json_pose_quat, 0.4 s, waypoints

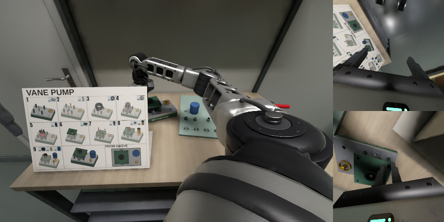R 495 -398 109, 0 0 -100, 4 100 0, 15. L 402 39 288, 0 0 -100, 0 100 0, 110. Base. Head -52 36. Camera 94 -69 437, 50 -64 -59, -79 -62 0
{"right": {"position": [0.495, -0.398, 0.109], "rotation": [0.001, 0.018, 1.000, 0.000], "gripper": 0.015}, "left": {"position": [0.402, 0.039, 0.288], "rotation": [0.000, 0.000, 1.000, 0.000], "gripper": 0.110}, "base": [0.000, 0.000, 0.000], "head": [-0.908, 0.629]}

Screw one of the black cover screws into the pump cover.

{"right": {"position": [0.496, -0.398, 0.108], "rotation": [-0.001, -0.011, 1.000, -0.001]}, "left": {"position": [0.402, 0.038, 0.288]}, "head": [-0.907, 0.629]}
